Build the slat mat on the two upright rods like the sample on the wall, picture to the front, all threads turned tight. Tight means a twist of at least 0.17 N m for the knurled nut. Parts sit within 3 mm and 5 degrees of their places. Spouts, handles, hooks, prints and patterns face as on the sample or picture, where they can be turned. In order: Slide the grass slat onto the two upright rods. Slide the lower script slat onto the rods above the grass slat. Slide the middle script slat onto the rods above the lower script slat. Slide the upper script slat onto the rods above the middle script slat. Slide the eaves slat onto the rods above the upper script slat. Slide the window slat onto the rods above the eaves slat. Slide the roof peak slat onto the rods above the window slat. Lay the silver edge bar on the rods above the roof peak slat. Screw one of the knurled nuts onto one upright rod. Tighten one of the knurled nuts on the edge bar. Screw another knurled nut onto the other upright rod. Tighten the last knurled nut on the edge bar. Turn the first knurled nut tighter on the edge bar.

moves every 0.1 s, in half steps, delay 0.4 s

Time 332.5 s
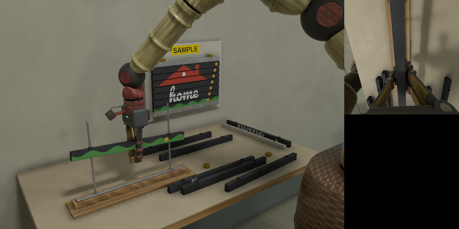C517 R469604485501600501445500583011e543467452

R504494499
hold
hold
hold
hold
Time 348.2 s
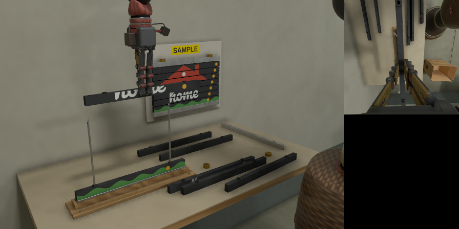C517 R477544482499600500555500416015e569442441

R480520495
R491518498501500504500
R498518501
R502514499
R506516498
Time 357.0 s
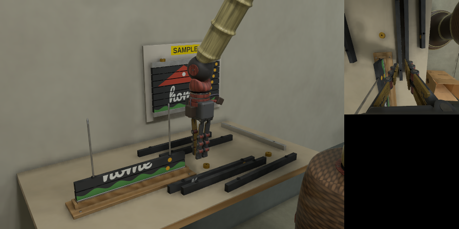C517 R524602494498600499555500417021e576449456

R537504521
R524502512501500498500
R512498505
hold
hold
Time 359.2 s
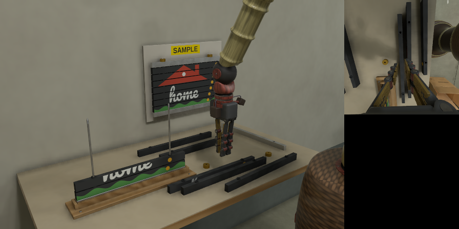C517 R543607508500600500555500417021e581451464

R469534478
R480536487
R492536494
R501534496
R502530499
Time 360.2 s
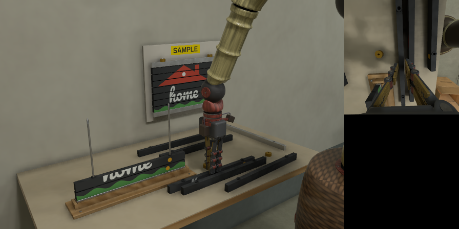C517 R533622501500600500555500417021e569461467

hold
hold
hold
R502498499500500500480
hold
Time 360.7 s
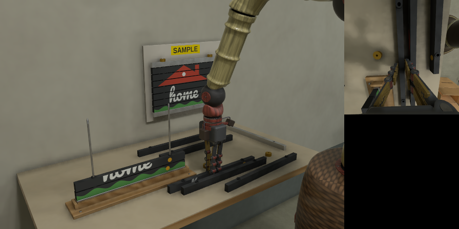C517 R533624501500600500555500417020e568462468

hold
hold
hold
hold
hold
hold
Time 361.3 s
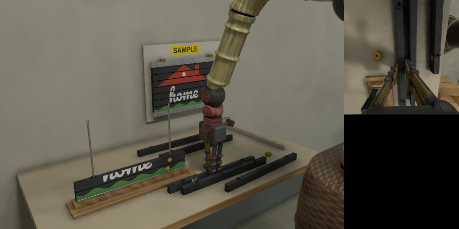C517 R533625501500600500555500417021e568462468

hold
hold
R502486499
R502474499
R502456499
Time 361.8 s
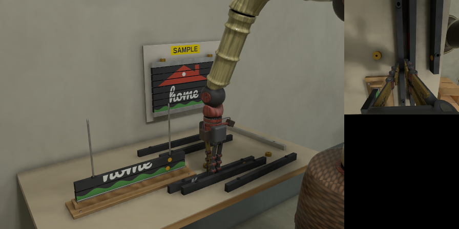C517 R533625501500600500555500417015e568462468

R501442498
R492430494
R482426487
R471416477
R458406470
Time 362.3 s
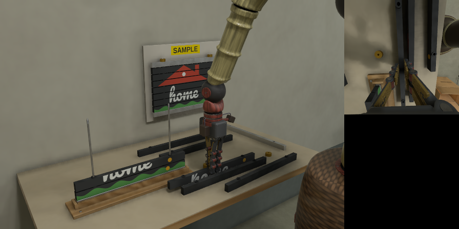C517 R533617501500600500555500417015e572458465

R453400466
R448402463
R443404462
R441406461
R439410461
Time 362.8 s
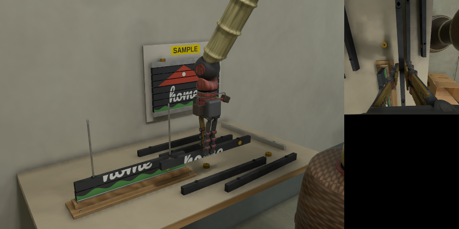C517 R525596495500600500555500417015e577447453

R433410463
R429412470
R425414478
R421418487
R419422492
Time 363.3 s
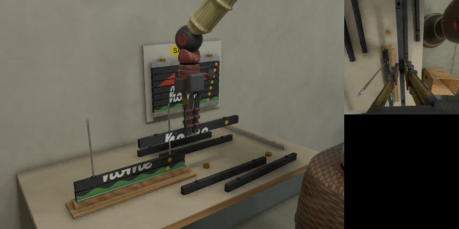C517 R509573485501600500555500417015e580440442

R422428497
R429432499
R442442502
R454454500
R473468499
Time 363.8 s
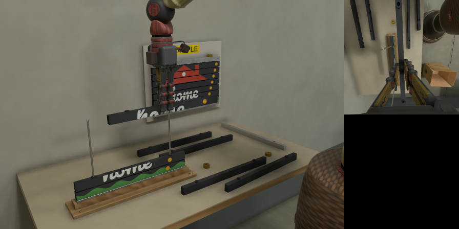C517 R488554482501600500555500417015e574441440

R485478498
hold
hold
R502496501
R502496501
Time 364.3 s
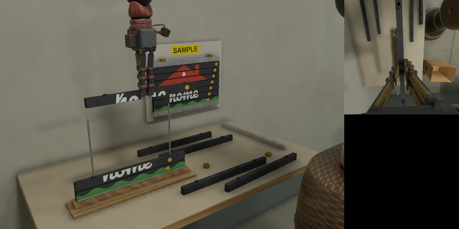C517 R477544482500600500555500417015e569443441

R502496501
hold
R504496501
R505496503
hold
hold
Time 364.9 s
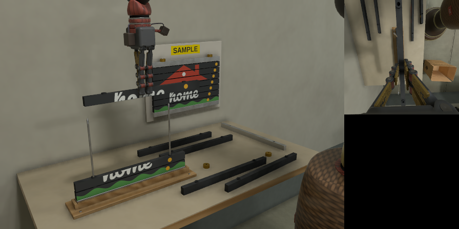C517 R477544482500600500555500417015e569443441

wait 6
R491498498501500502500
R478504496503500503500
R464512491504500505500
R458516491504500505500
R459520493502500506500
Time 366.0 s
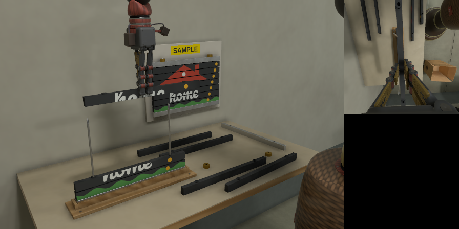C517 R477544482500600500555500417015e569443441

R467522495502500506500
R480520497
R491518498
R499514498501500502500
R502514499
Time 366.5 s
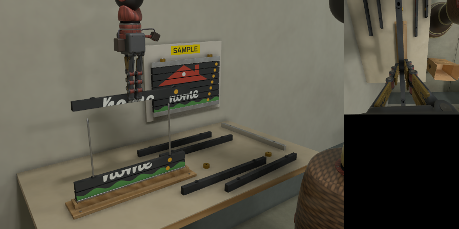C517 R467549480497600502555504417015e562447441

R504514499
R504516499
R504518499
R504516499
R506514498
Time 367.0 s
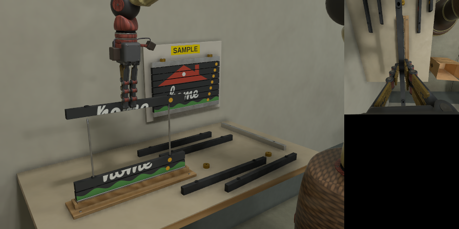C517 R464554480495600503555505417015e560449442

R504510499
R504506499
hold
hold
R502494501
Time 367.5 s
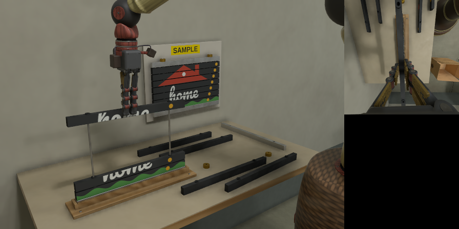C517 R465559480495600503555505417015e559450442

hold
hold
hold
R502492499
hold
hold
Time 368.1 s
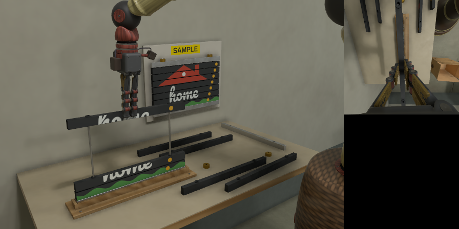C517 R464561480495600503555505417015e559450442

R504496501
hold
R503498503
R499504504499500498500
R497514505497500497500
R497528505
R501542502498500499500
R504556501499500496500
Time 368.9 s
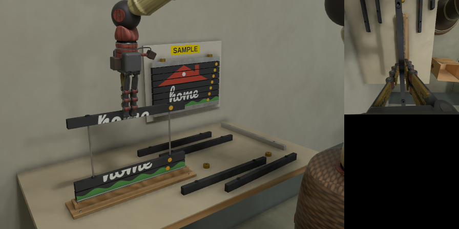C517 R464560480495600503555505417015e558451443

R506566498
R506574498499500496500
R506576498
R504574501
R504570501
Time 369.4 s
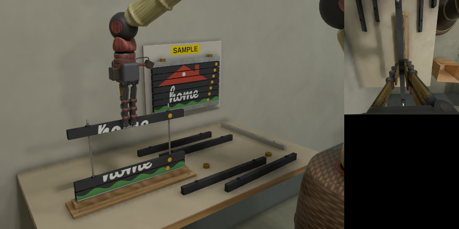C517 R464571481499600501555501417015e552457445

R504562499
R502550499
R502540499
R502528501
R504516501
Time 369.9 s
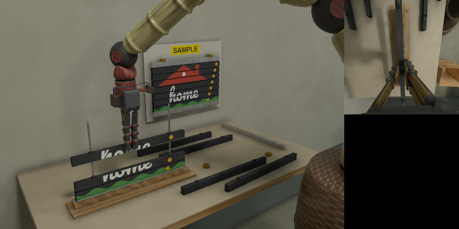C517 R464592480500600500555500417015e546465448

R502506501500500500518
hold
hold
hold
hold
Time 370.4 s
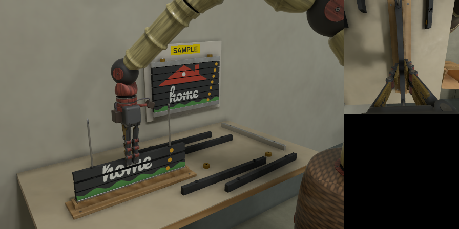C517 R464601480500600500555500417015e543469449

R504496499
hold
hold
hold
hold
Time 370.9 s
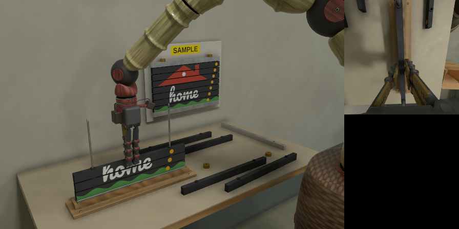C517 R464601480500600500555500417027e543469449

R502486501
R504474501
R504458501
R510450499
R531454499
R556466501
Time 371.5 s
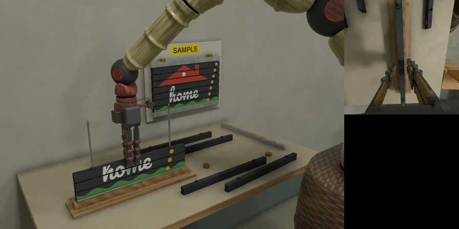C517 R464599480500600500555500417033e544468449

R586476503
R603476504500498500500
R615480503
R618482504
R620488505
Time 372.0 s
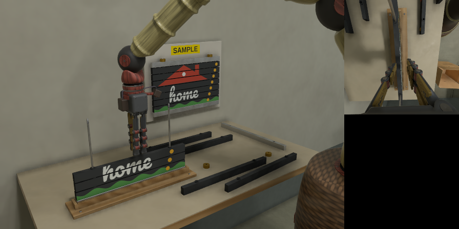C517 R474590480499600500555500417033e553458447

R619490508499498498500
R619494510
R618496514
R619502518
R617508525
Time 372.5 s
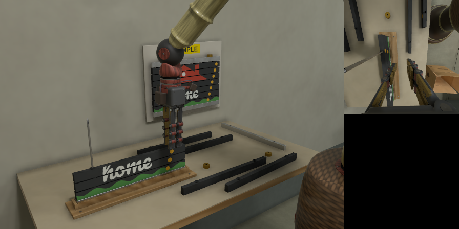C517 R503587481499600500556501417033e572446445

R614518534
R608526542
R602534550501498498500e519504536
R599538555e515510544
R599538557501498498500e516514548
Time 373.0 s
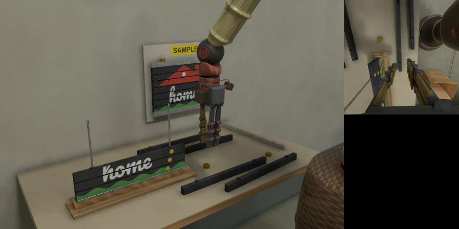C517 R533589486499600500557501418033e588440444

R603536554501496498500e519516546
R604532552e526514547
R604530550501496498500e528516546
R600530544e527518544
R593526540e526516540
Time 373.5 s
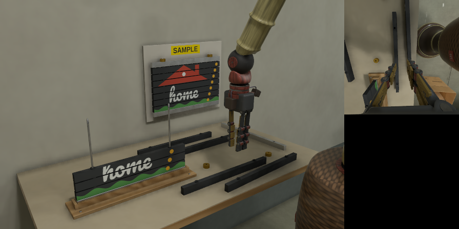C517 R558598499499600499558500419033e594442454

R579518529e524512533
R562510522e521508523
R543504513e513506515
R527502507e507506510
R513500502e500504506
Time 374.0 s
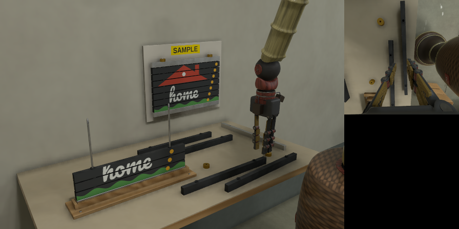C517 R582605510499600499560500420033e603445463

R504498501502498499500e497504503
Re497502503
hold
hold
hold
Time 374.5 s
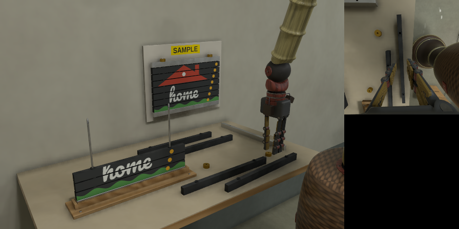C517 R589607512500600500560500420033e605445465

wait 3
R493502491
R483508484
R469522471
R457534465
R459548466
R470554475
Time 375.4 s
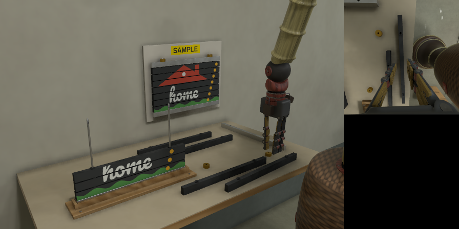C517 R588607512500600500561500420033e605445465

R485552485
R496542495
R502528499
R503518497
R500506500
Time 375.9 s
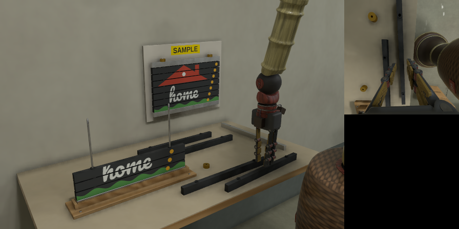C517 R579619504500600500561500420033e595453471

hold
hold
hold
hold
hold
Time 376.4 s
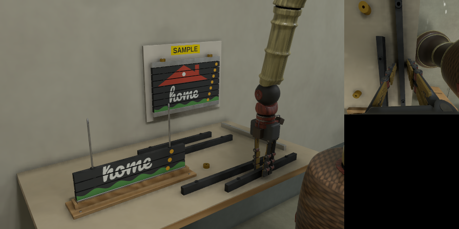C517 R579625504500600500561500420033e594457474

R499498496
hold
hold
hold
R501496498500500500467
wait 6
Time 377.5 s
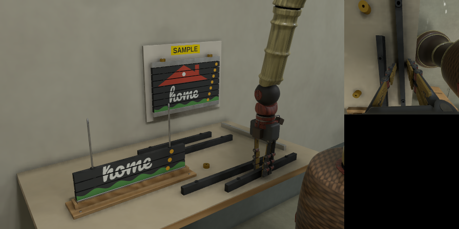C517 R578625504500600500561500420033e594456474

hold
hold
hold
hold
hold
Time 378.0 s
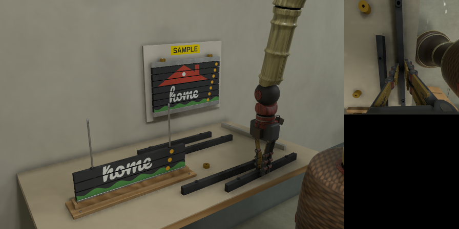C517 R578625504500600500561500420015e593456474

R502488499
R501474498
R499456498
R499444498500502500500
R491440496500508500500
R480446497500516500500
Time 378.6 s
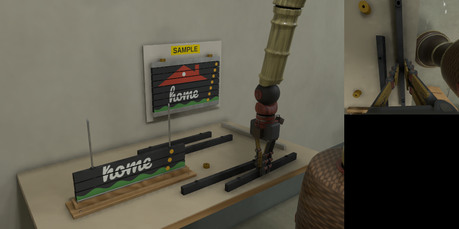C517 R578623504500600500561500420015e594455473

R474454497500520500500
R476464494500520500500
R482472497500514500500
R491482496498510501500
R498490499
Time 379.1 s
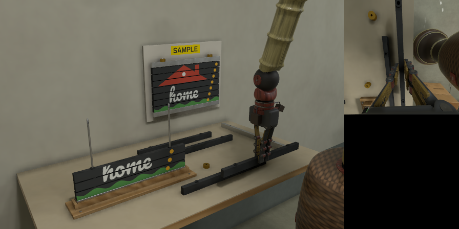C517 R575610503500600500553500415015e597447463

hold
hold
hold
R495490497502504499500
R489484497502508499500
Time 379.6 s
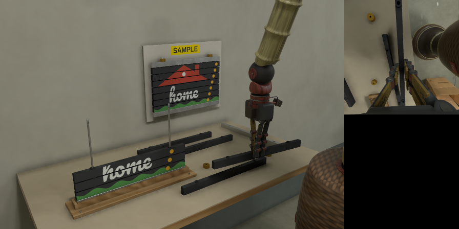C517 R572607503500600500546500411015e597445461

R480472495500516500500
R472460496500524500500
R461448494500532500500
R456444492500538500500
R452444491501540502500
R452442493499540502500
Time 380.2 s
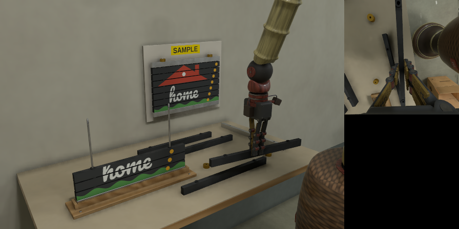C517 R569603503500600500538500407015e597443457

R452442493498540501500
R452444493498540501500
R452446493500540500500
R452446493501542502500
R454446492501542502500
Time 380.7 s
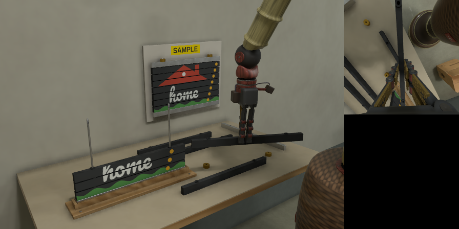C517 R559591501500600501508501400015e597439450

R454448490499540502500
R454450490498540501500
R454452490498540501500
R456454490500540500500
R457456487501540502500
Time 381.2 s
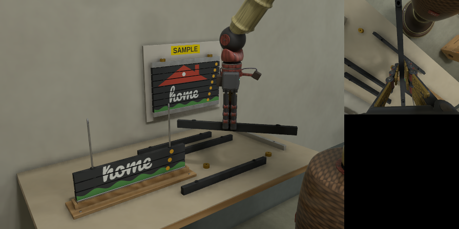C517 R545577499500600501468501405015e597435443

R457458487501542502500
R457462487498542501500
R455464488498540501500
R455464488501540502500
R455464488501540502500
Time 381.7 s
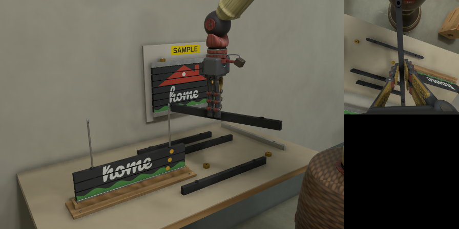C517 R534567497500600501439501421015e596434441

R455462488501540502500
R452462491498540501500
R450464491498542501500
R448468492498542501500
R447468490501540502500
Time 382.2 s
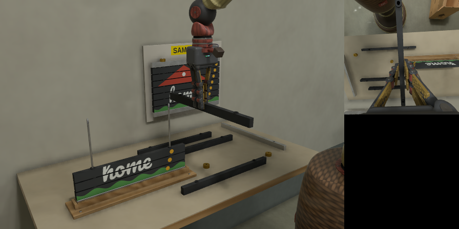C517 R521557494500600501413501452015e592434439

R447470490501540502500
R447474490501540502500
R445478489498540501500
R441480490499540502500
R441484490501542502500
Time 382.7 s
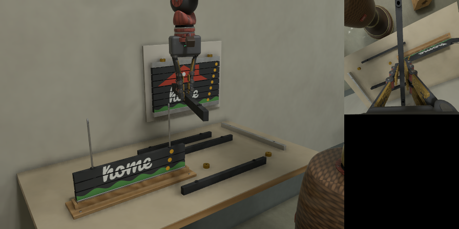C517 R507549491500600500401500487015e586435440

R440486488501542502500
R440488486500540500500
R436490487499540502500
R437494489499540502500
R437494489499540502500
